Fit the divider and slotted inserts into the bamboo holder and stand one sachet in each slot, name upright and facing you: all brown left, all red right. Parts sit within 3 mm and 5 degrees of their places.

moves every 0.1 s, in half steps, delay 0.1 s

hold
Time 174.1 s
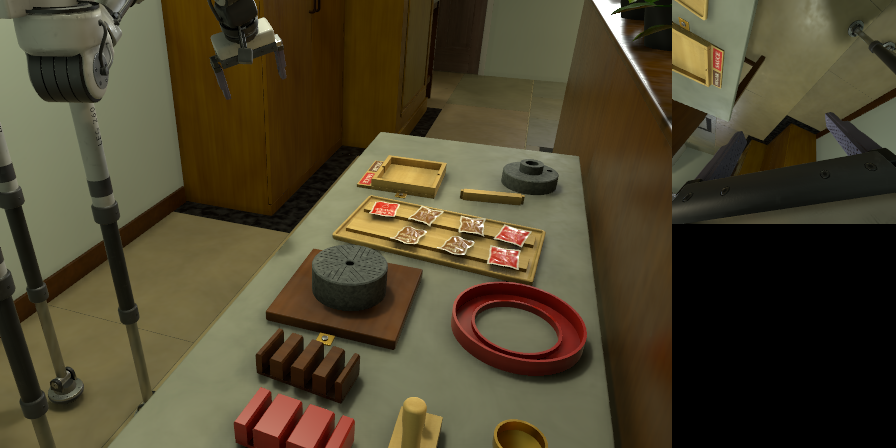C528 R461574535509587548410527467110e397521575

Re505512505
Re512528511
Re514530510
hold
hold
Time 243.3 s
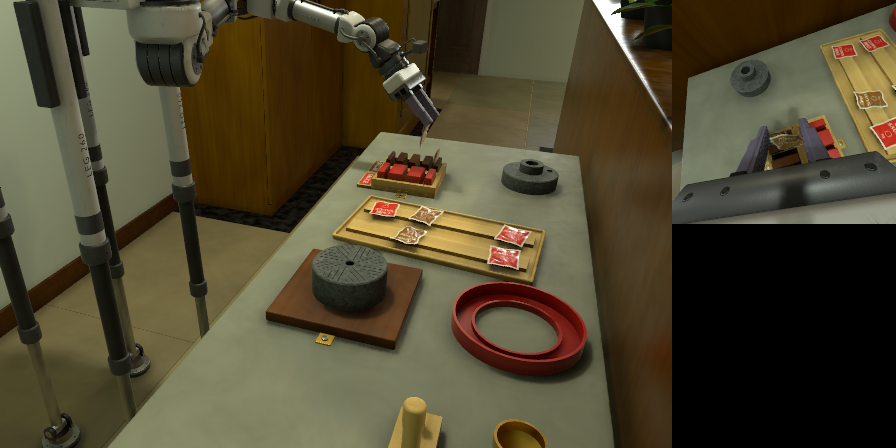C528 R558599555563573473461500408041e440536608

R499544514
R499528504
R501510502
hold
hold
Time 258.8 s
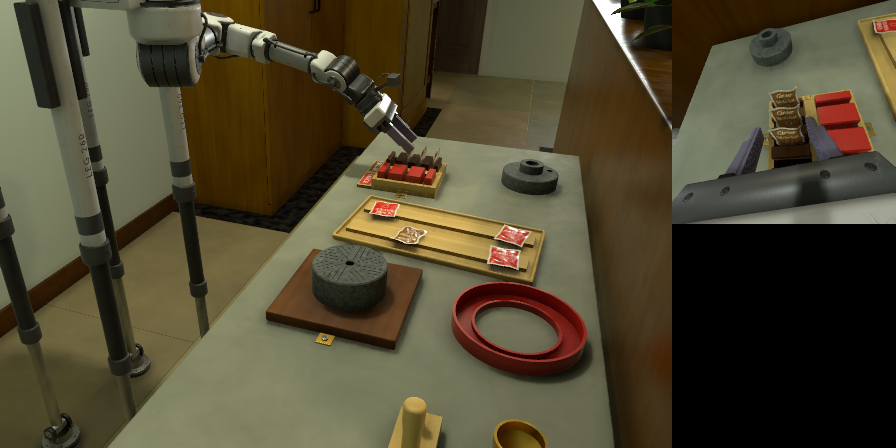C528 R549615561573567485477503403059e428560612

R498464483501510502500
R493470463504520509500e521430497
R491488444505530514500e534428494
R490500434505534514500e544442490
R489502431505534514500
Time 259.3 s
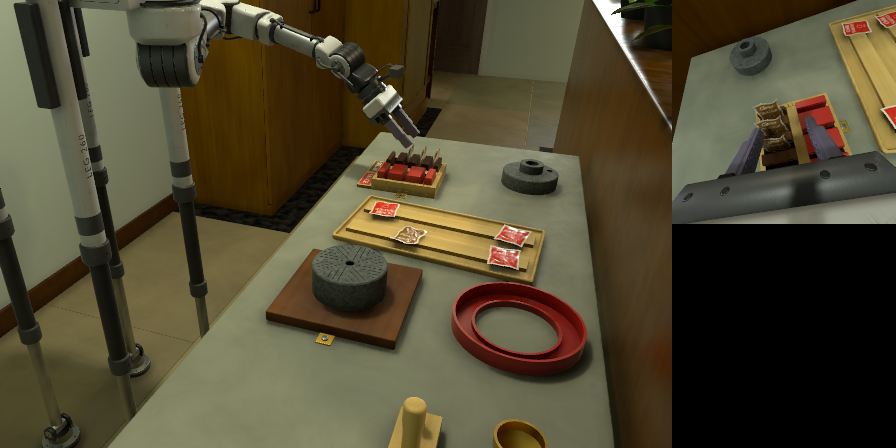C528 R547610549561574472455503411059e434546611

R487504431507536514500
R488502433509536515500
R488502433509536513500
R488502433509534513500e555492485
R488504435509534513500e558492482
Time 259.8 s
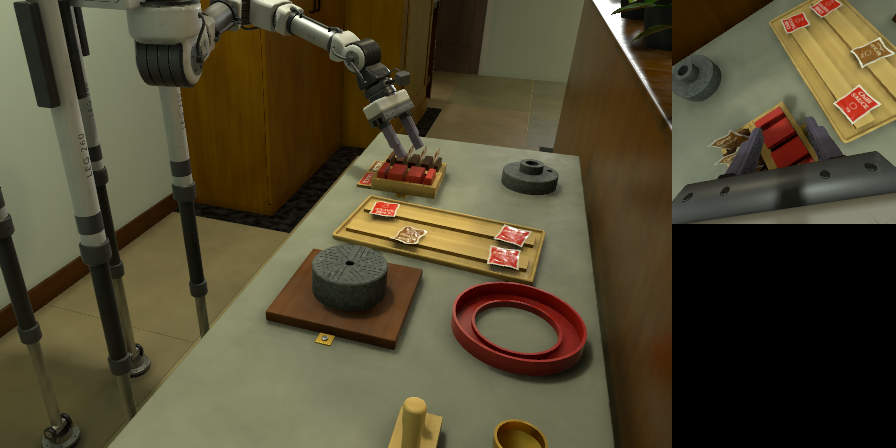C528 R544611533543582462431503428059e448542608

R488502435512534511500e559492480
R488502435512534509500e560494476
R487500437512534509500e563492471
R487502437512536509500e564492469
R487502437515536508500
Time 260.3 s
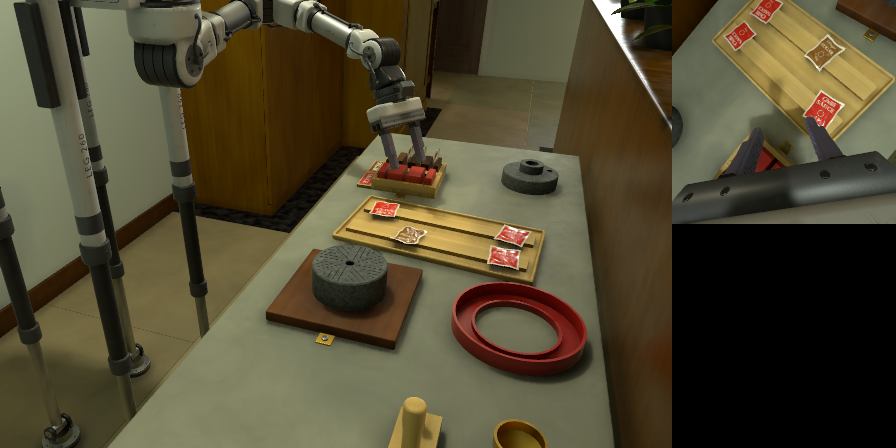C528 R540611516522589461412502453059e464539601

R489502437515534508500
R489502437515534506500
R488502439515534506500
R488500439516534504500e560488449
R488500439514534503500e557484446
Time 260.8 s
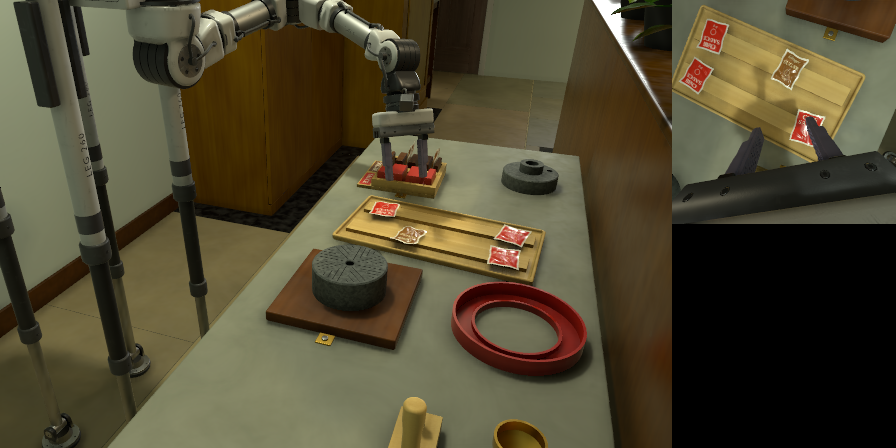C528 R537612500506595470401502484059e481538589

R490500440514534501500
R490502440516534500500
R491502438516534500500
R491502438516534500500e550490432
R492502440515534498500e544486431
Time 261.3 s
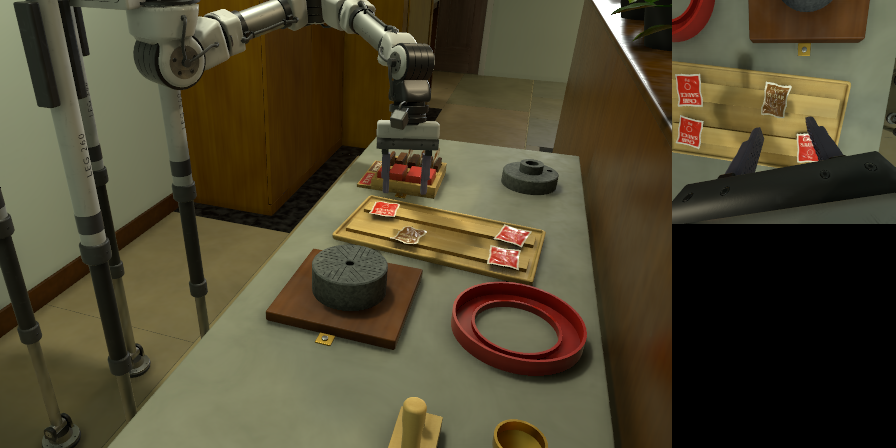C528 R534612484498599483401501516059e495535572

R492510442515536498500
R493520447516534496500
R496536458514534495500
R499546473514530495500
R500548485509522496500e519514466
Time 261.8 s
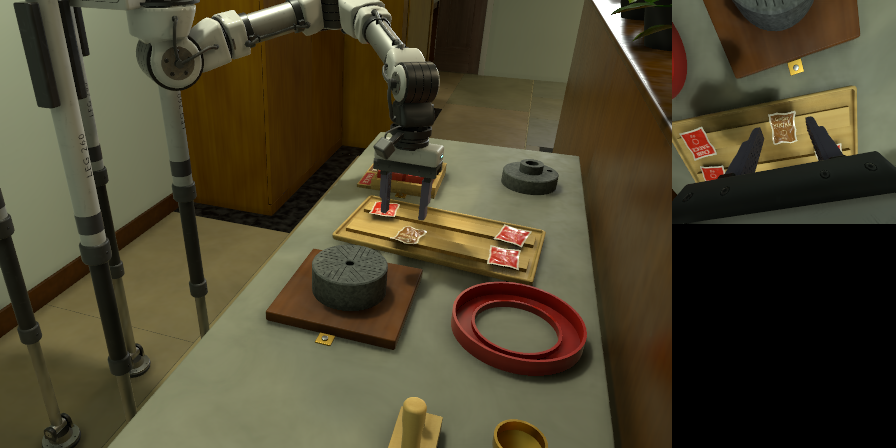C528 R533619472498600497411500545059e505537556

R500540494505514497500
R500524500
hold
hold
hold
R500500500
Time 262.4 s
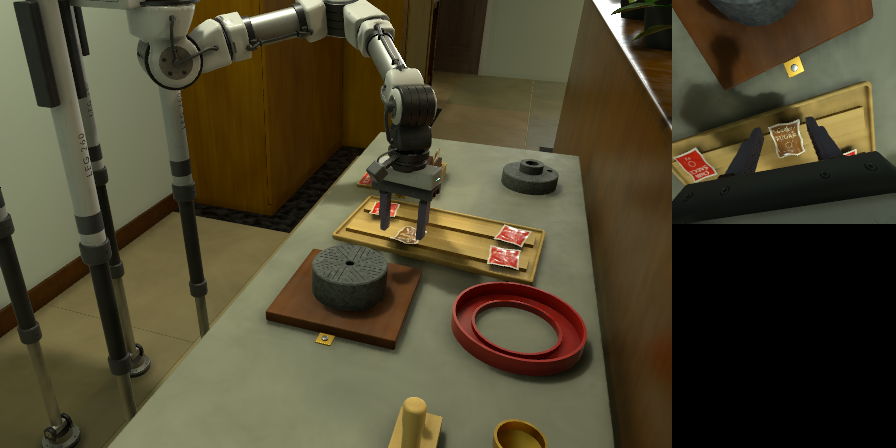C528 R533625471500600500414500551059e506539554

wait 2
R500514500
R500526500500498500500
R500528500
R500524498
R500518500
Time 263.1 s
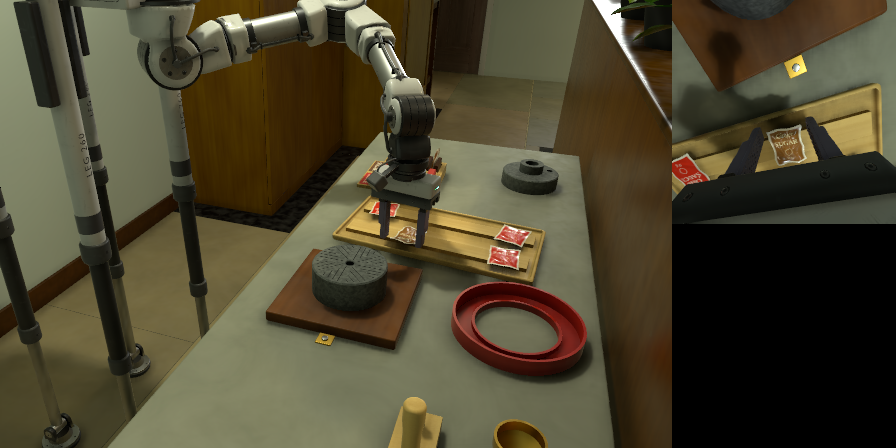C528 R533630471500600500413500550059e507542553

R500512500
hold
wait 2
R500500500500500500482
R500500500502502500500
hold
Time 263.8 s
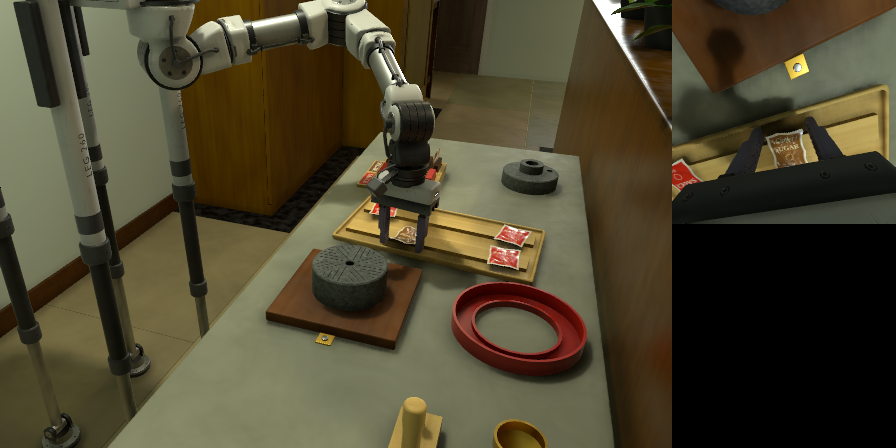C528 R533631471499600500414499551046e507543553

hold
hold
hold
hold
R502492500486500507500e491508527
R501482502471498515500e480520557
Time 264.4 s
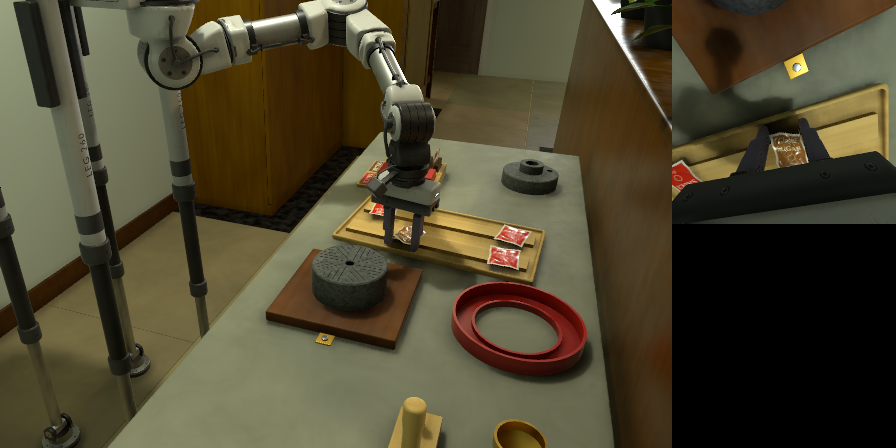C528 R533631471499600500414499551041e507543554

R504474507464498520500
R506470510466500518500
R507468512476500513500
R507466514488500507500
R508462517
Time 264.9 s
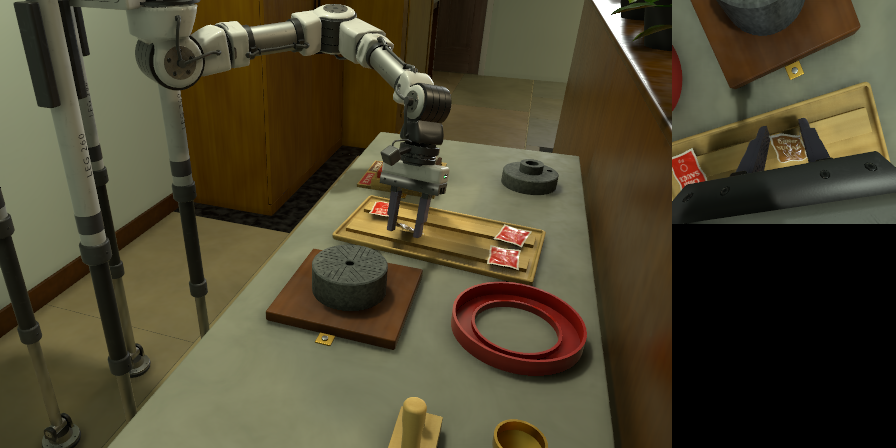C528 R534624473485595474413500550041e501550568

R510458517e491478510
R509452515e492474508
R507450512e492472506
R502468507
hold
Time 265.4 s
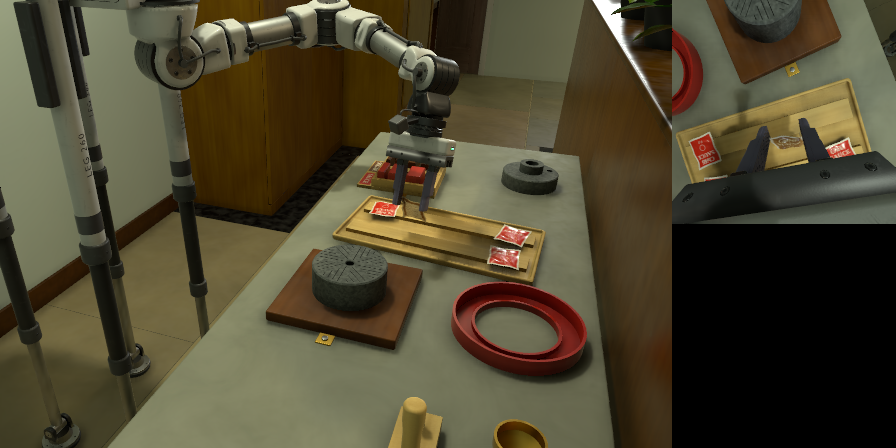C528 R536612477484595473413500550041e499545570

hold
hold
hold
hold
R500480502498492501500
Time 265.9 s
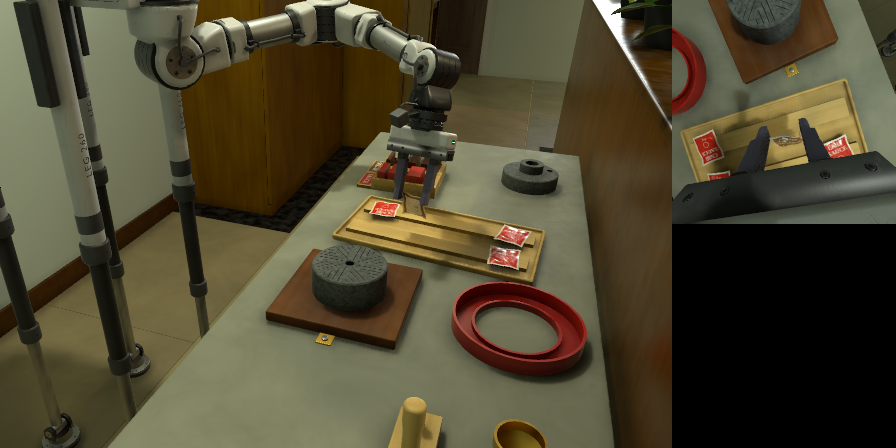C528 R536612477484595473413500550041e499545570

R501458504495482503500
R502444517493474502500e474474531
R503446530493466502500e463470542
R503456544491462502500e454478552
R502470556491462504500e446488559
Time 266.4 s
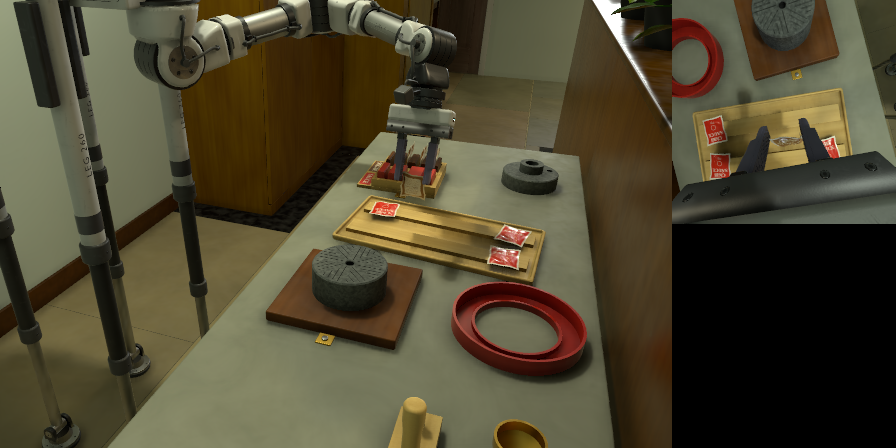C528 R537601481489593466405500530041e492539578

R504484565489462503500e442494560
R503494569489462501500
R503498569490462499500
R503500569492464500500e436502550
R505500569492464500500e432498547
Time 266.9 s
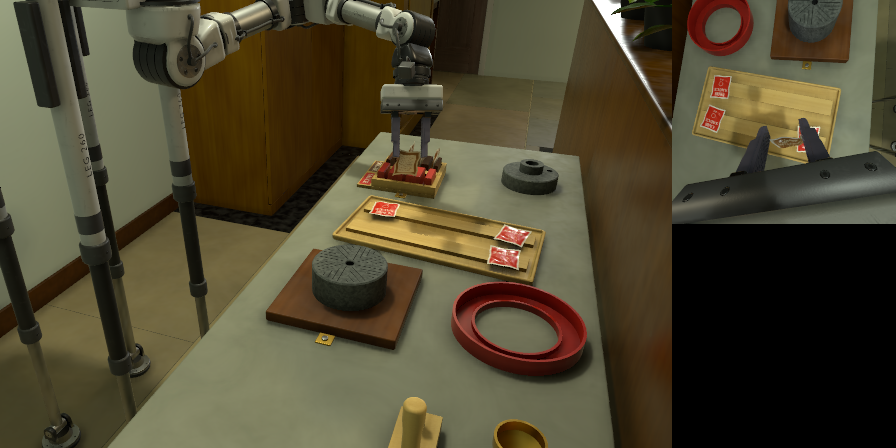C528 R538597501504589455400500492041e475539594

R505500569490462499500e432498543
R505500571490462498500e428500540
R505500571490462498500e430498534
R507498572491462496500
R507498572493462496500
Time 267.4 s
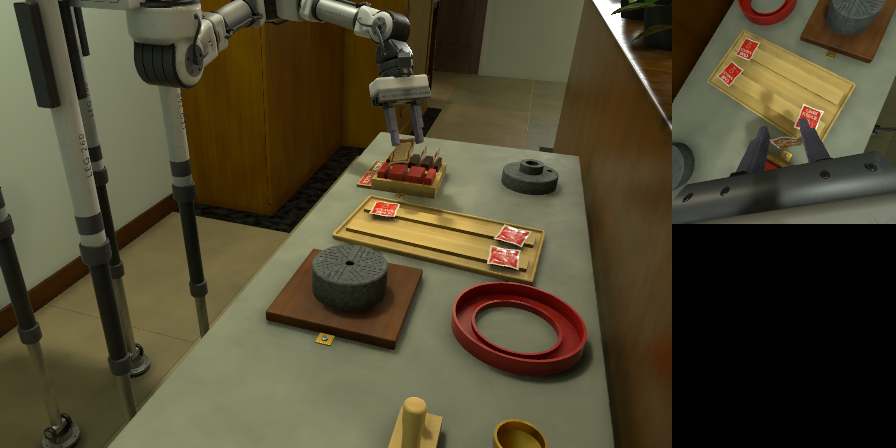C528 R539597519522585452409500458041e456538604

R507500572493462496500
R507500572493462496500e434494518
R504498573493462494500e433486514
R504498573494464492500e435486511
R506498574494462492500e440488508
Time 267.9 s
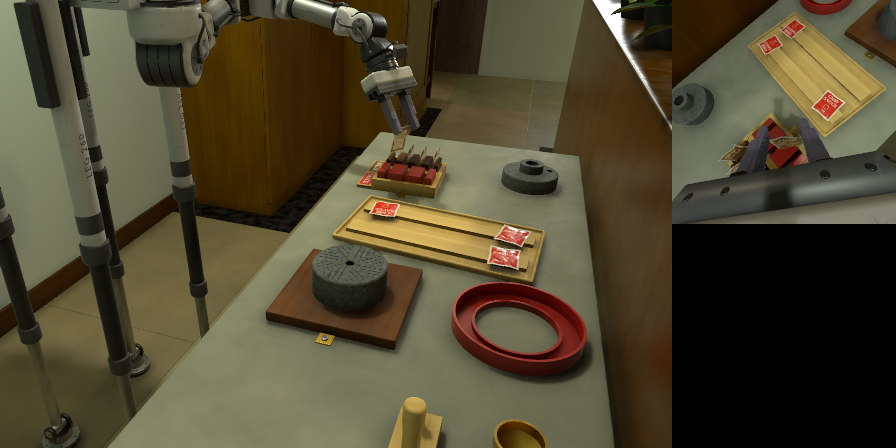C528 R541597536540580456427500432041e439537609

R506500576494462492500e446486503
R506500576494462492500e451484500
R504502573494462492500e455480497
R503516569496464493500e466478496
R504530559498468493500
